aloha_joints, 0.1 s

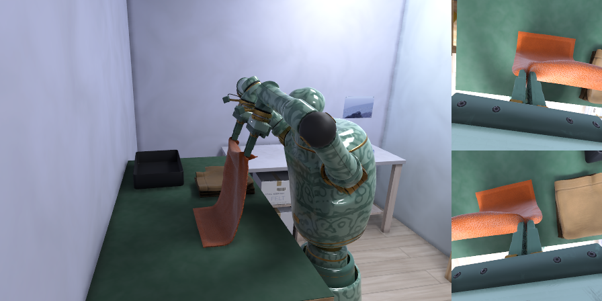R joints 151 32 -91 116 -100 113 -137, 413 -102 334, 32 -1 -95, 6 -100 3, 4. L joints 149 33 -89 116 -102 116 -138, 413 107 335, 32 0 -95, -6 -100 -3, 5. Torso joints 208. Base. Camera 685 1132 677, -18 -94 -30, -98 18 1
[2.609, 0.579, -1.549, 2.026, -1.780, 2.020, -2.414, 0.05, 2.641, 0.564, -1.586, 2.021, -1.743, 1.978, -2.390, 0.04, 0.208, 0.000, 0.000, 0.000]

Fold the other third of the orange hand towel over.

[2.567, 0.591, -1.500, 2.103, -1.684, 2.033, -2.386, 0.05, 2.602, 0.578, -1.539, 2.100, -1.652, 1.993, -2.366, 0.04, 0.208, 0.000, 0.000, 0.000]
